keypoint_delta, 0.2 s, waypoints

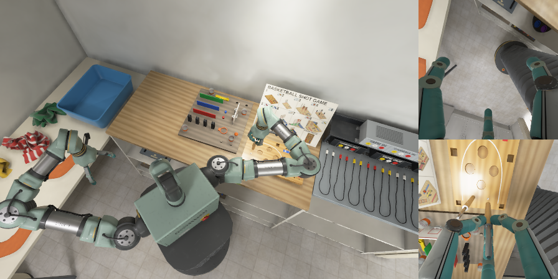R 257 1076 592, 0 100 0, -72 0 -69, 10, tips 0 -13 145, 11 6 146, -11 7 146. L -517 948 392, 0 100 0, 81 0 59, 142, tips 0 82 147, 71 -41 147, -71 -41 147. Base. Camera 1277, 0 87 49, 100 0 0

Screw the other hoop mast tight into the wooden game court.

R497540503495501492510501505t500515491i480489487m520489487 L500500500500500500500500500 B500500500
